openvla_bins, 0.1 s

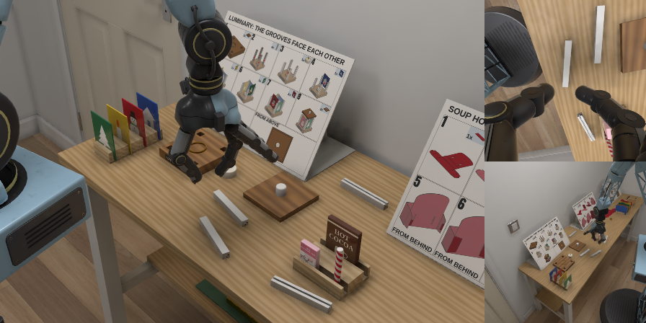R -65 15 1214, -1 83 56, 90 -24 36, 27, tips 0 -27 175, 30 124 157, 0 24 178, -30 124 157. Camera 875, -1 -82 -57

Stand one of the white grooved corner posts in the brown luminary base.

128 135 132 128 128 128 46 128 128 128 128 128 128 128 128 128 128 128 128
